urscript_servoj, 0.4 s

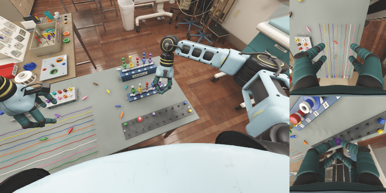R joints 73 42 -82 93 -77 96 -19, 409 -151 135, -42 15 -89, -35 -94 0, 8, tips 19 -11 129, 19 13 130, -19 5 130, -19 -5 130. L joints 81 91 -67 139 -79 99 -121, 314 304 253, 0 0 -100, -98 -19 0, 61, tips 18 38 131, 19 -39 131, -19 -38 131, -19 38 131. Torso joints 776. Base. Head -10 60. Camera 118 -11 609, 49 -9 -87, -17 -99 0
servoj([1.2792, 0.7402, -1.4333, 1.6234, -1.3513, 1.6760, -0.3301]) # right
rq_move(237) # right
set_thumb([0.019, -0.011, 0.129]) # right
set_index([0.019, 0.013, 0.130]) # right
set_middle([-0.019, 0.005, 0.130]) # right
set_ring([-0.019, -0.005, 0.130]) # right
servoj([1.4097, 1.5903, -1.1680, 2.4252, -1.3842, 1.7214, -2.1051]) # left
rq_move(116) # left
set_thumb([0.018, 0.038, 0.131]) # left
set_index([0.019, -0.039, 0.131]) # left
set_middle([-0.019, -0.038, 0.131]) # left
set_ring([-0.019, 0.038, 0.131]) # left
set_torso([0.776])
set_base([0.000, 0.000, 0.0000])
set_head([-0.1734, 1.0502])

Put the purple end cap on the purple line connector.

servoj([1.3349, 0.5275, -1.4484, 1.1380, -1.4031, 1.7801, -0.6616]) # right
rq_move(255) # right
set_thumb([0.019, 0.013, 0.115]) # right
set_index([0.019, -0.025, 0.103]) # right
set_middle([-0.019, -0.031, 0.101]) # right
set_ring([-0.019, 0.030, 0.101]) # right
servoj([1.4103, 1.5921, -1.1676, 2.4267, -1.3827, 1.7213, -2.1053]) # left
set_index([0.019, -0.038, 0.131]) # left
set_middle([-0.019, -0.039, 0.131]) # left
set_base([0.000, 0.000, -0.0001])
